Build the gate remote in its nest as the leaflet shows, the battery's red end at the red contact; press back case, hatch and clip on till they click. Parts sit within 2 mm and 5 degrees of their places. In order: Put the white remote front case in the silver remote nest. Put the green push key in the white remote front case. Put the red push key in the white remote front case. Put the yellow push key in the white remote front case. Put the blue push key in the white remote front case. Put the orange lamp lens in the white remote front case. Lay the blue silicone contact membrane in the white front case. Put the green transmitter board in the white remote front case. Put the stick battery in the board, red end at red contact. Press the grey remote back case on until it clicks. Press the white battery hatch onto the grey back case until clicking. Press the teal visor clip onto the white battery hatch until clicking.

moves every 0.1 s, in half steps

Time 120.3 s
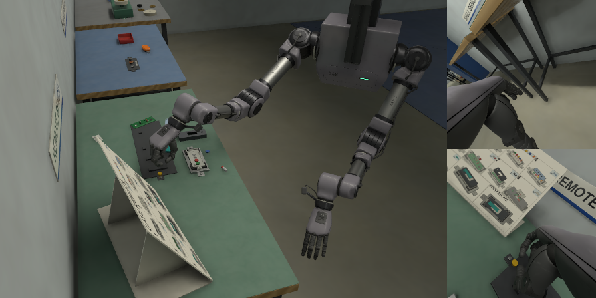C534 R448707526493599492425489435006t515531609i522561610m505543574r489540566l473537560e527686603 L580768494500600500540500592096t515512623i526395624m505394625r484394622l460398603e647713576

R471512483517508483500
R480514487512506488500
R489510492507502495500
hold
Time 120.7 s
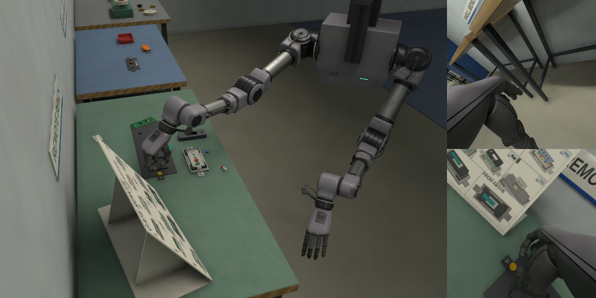C534 R445709524500600500423500437006t515531609i522561610m505543574r489540566l473537560e525666593 L580768495500600500540500592096t515512623i526395624m505394625r484394622l460398603e647713576

R500502500
hold
hold
R500512498t500497500i500503500
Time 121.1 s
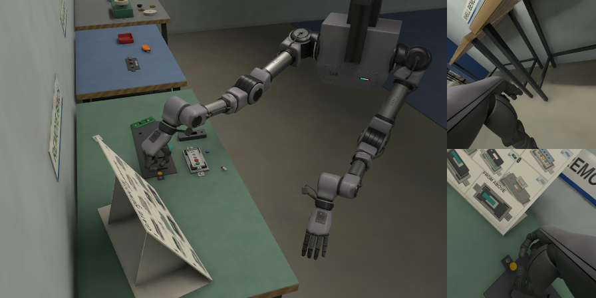C534 R445709524500600500422500437006t515531609i522561610m505543574r489540566l473537560e525666593 L580768495500600500540500592096t515512623i526395624m505394625r484394622l460398603e647713576

R500524500t500496500i500505500
R502526500
R500520500
R500514500
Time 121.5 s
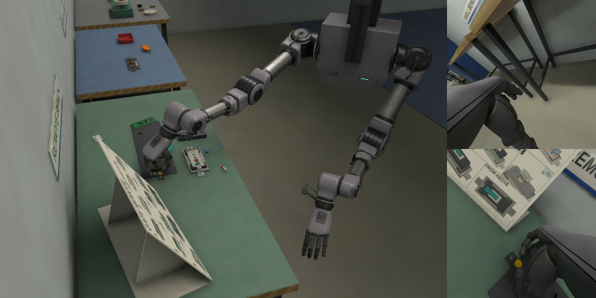C534 R445715524500600500422500437012t515528609i523566610m505543574r489540566l473537560e525666592 L580768495500600500540500592096t515512623i526395624m505394625r484394622l460398603e647713576

R500508500
hold
hold
hold
Rt501506500i500496500
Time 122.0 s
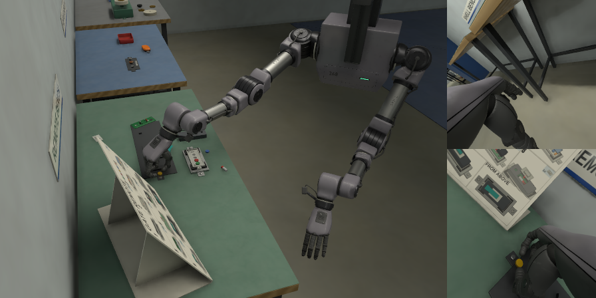C534 R445715524500600500422500437012t515528609i523566610m505543574r489540566l473537560e525666593 L580768495500600500540500592096t515512623i526395624m505394625r484394622l460398603e647713576

Rt500507500i499495500
Ri499495500
Ri500495500
Ri499495500
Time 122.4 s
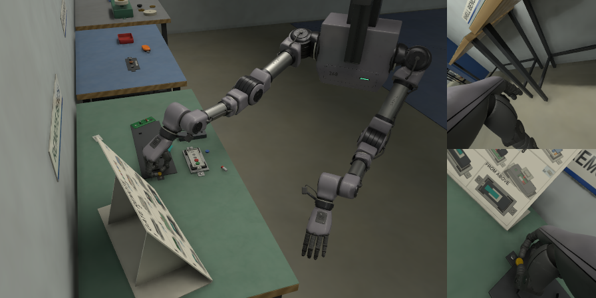C534 R445715524500600500422500437002t515534609i522559610m505543574r489540566l473537560e525666593 L580768495500600500540500592096t515512623i526395624m505394625r484394622l460398603e647713576

Ri499495500
Rt501499498i500498498
Rt501502497i500498497m500500497r500500497l500500498
R500498500
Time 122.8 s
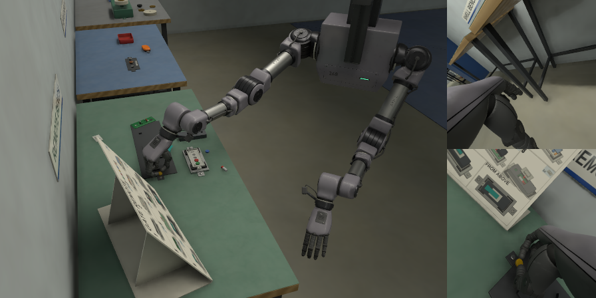C534 R445715524500600500422500437003t515533608i522558609m505543572r489540564l473537559e525666593 L580768495500600500540500592096t515512623i526395624m505394625r484394622l460398603e647713576

R500490500t501505498i500496499m500500497r500500497l500500497
R500484500m500500497r500500497
R500482500m500500497r500500497l500500498
R500480500m500500497r500500497l500500498
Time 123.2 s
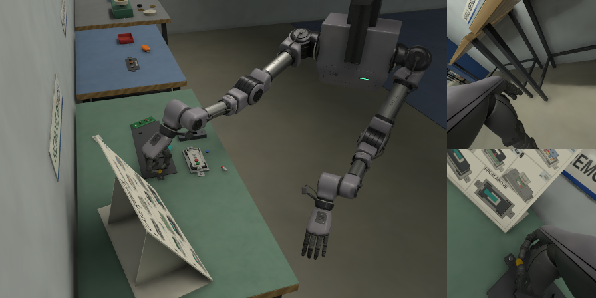C534 R445712524500600500422500437002t516533608i522558610m505544568r489540561l473537556e525667593 L580768495500600500540500592096t515512623i526395624m505394625r484394622l460398603e647713576

R498478500m500500497r500501497l500500498
R500482500
Rm500501498l500501498
Rt500504499m500501498r500501499
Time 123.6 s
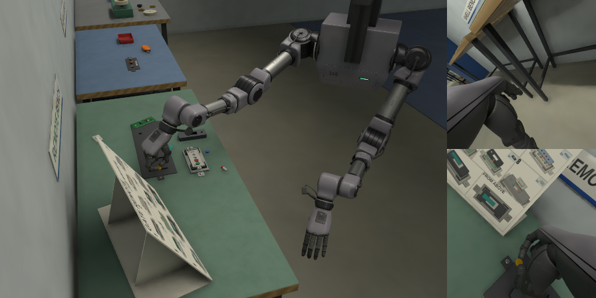C534 R445709524500600500422500437003t516533608i522558610m505544566r488541558l473538553e525666593 L580768495500600500540500592096t515512623i526395624m505394625r484394622l460398603e647713576

hold
hold
R508494509495498505500l500501499
R519490517489496510500
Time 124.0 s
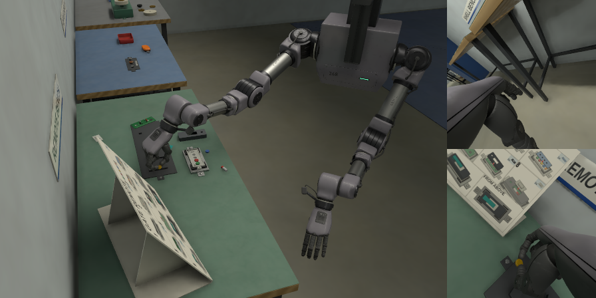C534 R446708525497600497423496436003t515533608i522557610m505545564r488542558l473539552e525670594 L580768494500600500540500592096t515512623i526395624m505394625r484394622l460398603e647713576

R533494527486494516500
R542496532479492522500
R548498535476490524500
R565498548481488521500
